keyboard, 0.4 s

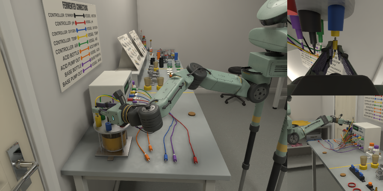R -188 322 677, -81 12 57, -57 3 -82, 13. Base. Camera 528, -1 37 93, 100 4 0

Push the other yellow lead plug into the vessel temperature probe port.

> a1 f10 x13
